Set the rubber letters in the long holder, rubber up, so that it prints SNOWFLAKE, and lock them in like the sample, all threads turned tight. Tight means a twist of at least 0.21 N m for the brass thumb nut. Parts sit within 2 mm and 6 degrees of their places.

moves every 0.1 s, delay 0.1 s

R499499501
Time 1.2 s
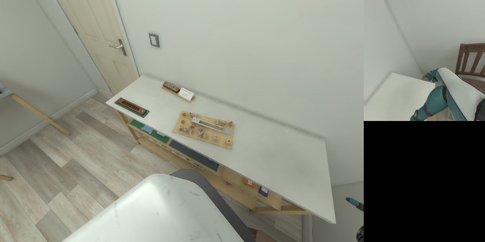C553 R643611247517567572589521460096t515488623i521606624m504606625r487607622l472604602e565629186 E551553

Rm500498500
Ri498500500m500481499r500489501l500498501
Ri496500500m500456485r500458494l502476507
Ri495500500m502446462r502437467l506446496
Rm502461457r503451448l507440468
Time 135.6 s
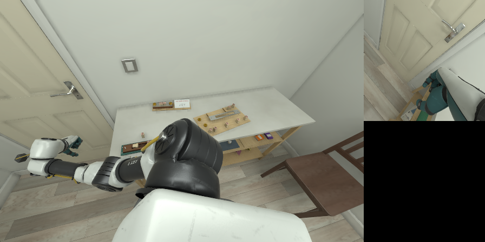C550 R355656319500600501450499587020t515522625i515572626m506543574r490540566l479539560e446609276 E418549

hold
hold
hold
hold
R515499504501500499500t501502500i500497500
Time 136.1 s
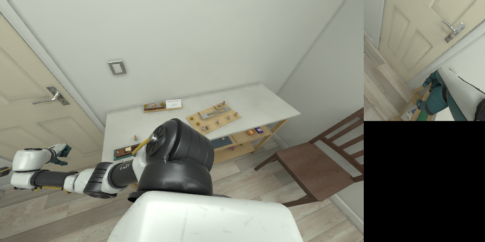C550 R350656311500600501446499584020t515522625i515572626m506543574r490540566l479539560e443609273 E415549

R532500509502501496500t500505499i500494499m500500499r500500499l500500499
R552500516506503491500t500501500i500498500m500501500r500501500l501500500
R563497519509505485500t500501500
R570497522512508478500t500499500m500500501
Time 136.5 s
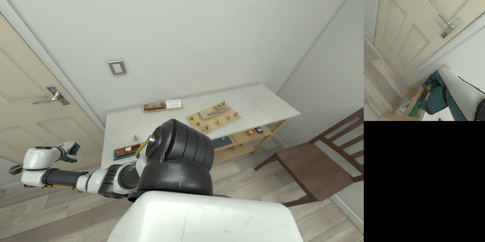C550 R364657316507600505448499585016t515525624i515568626m506544574r490540566l479539559e450616274 E415549

R571497523514509473500
R569498522515510469500
R568500522515510466500
R568505522515511463500
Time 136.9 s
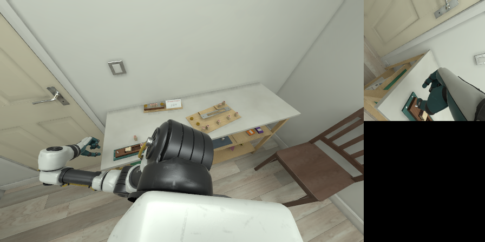C550 R392656325542589520458500591017t515524624i515569626m507543575r490541566l479539560e459622276 E415549

R564511522514511463500
R552519517511509470500
R537525513507507477500
R520525506504504487500
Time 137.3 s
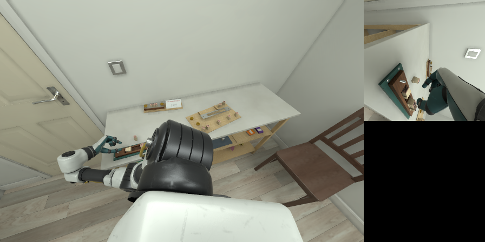C550 R417662334579556524471500596017t515524624i515569626m507543575r490541566l479539560e462624280 E415549

R508519502
R502510499
hold
hold
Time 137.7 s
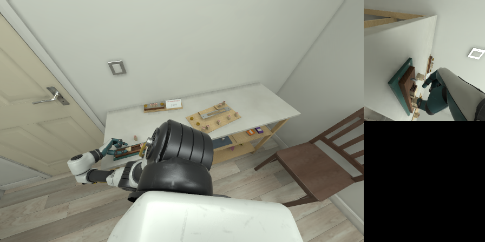C550 R419667335583551524473500596017t515524624i515569626m507543575r490541566l479539560e461623280 E415549

hold
hold
R500498499
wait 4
R500500499
R498502499
R498504499
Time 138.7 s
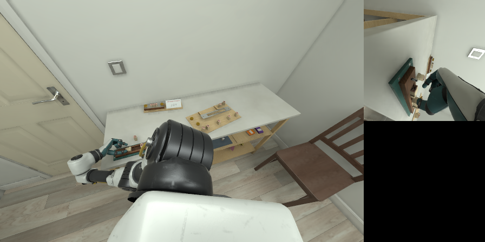C550 R419668335582551524473500596017t515524624i515569626m507543575r490541566l479539560e461623280 E415549

R499504499
R501504499
R501504499
R501505499
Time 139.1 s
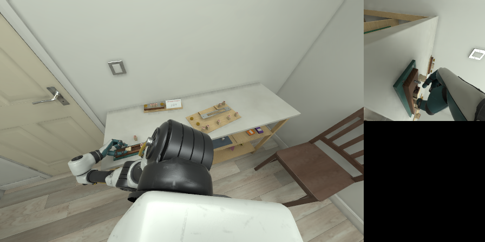C550 R418670335582551524472500596017t515524624i515569626m507543575r490541566l479539560e459622280 E415549

R501505499
R501505499
R501504499
R501502499
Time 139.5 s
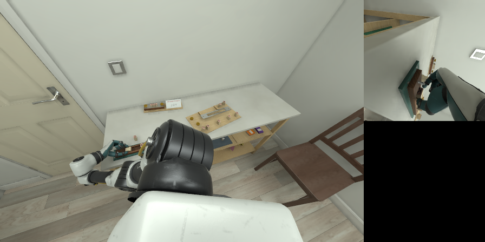C550 R418673335582551524472500596017t515524624i515569626m507543575r490541566l479539560e458621280 E415549

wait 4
R501499499
Ri499500499
hold
R501499499t501501501
hold
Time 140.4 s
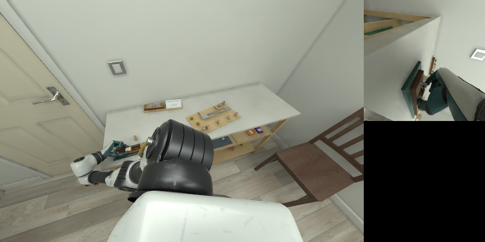C550 R418673335582551524473500596017t514524625i515569625m507543575r490541566l479539560e458621280 E415549

Rt501505499i501496499m500500499r500500499l500500499
Rt501507498i501494499m500500497r500500497l500500497
Rt501511497i501490498
Rt501510498i501491499m500500497r500500497l501500497
R501498499t501507499i501494500m500500497r500500497
Rm500500497r500500497l500500498
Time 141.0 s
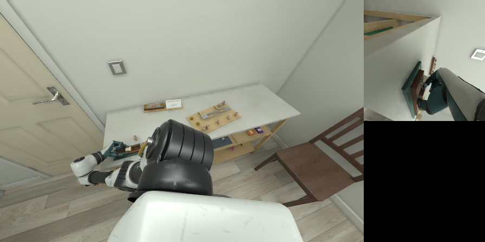C550 R418673335582552524472500596016t514525624i515568625m507544571r490541563l479539557e458621280 E415549

Rm500500497r500500497l500500498
Rm500500497
R501497499i501494498m500500497r500501498l500501499
R501494499m500501498l500501499
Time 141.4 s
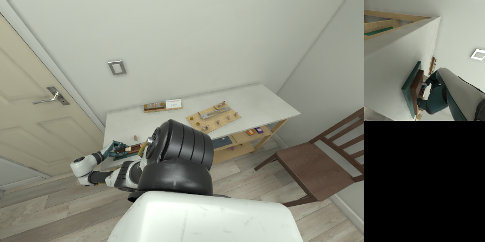C550 R418673335582552524472500596016t514525624i515568626m507544567r490540560l479539554e458621280 E415549

R501485499
R501475500t500505499i500496499r499501499l500501499
R502470500498500506500t500503499i500497500
R503470500496500513500t500504499i500496499
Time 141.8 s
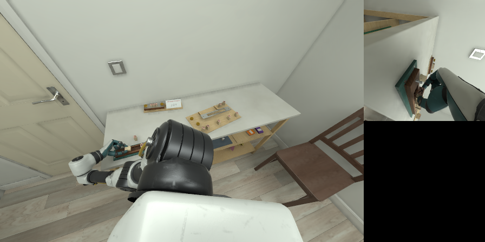C550 R418669335582552524472500596009t515530624i516564624m507544565r490541558l479541553e460623280 E415549

R505478500494500522500t501505499i501494499m500500499r500501499
R507485501492500528500t501506498i501493498m500500498l500500499
R508492501491499534500t501508498i501492498r500501499
R509494502490499537500t500509498i501491498r500501499
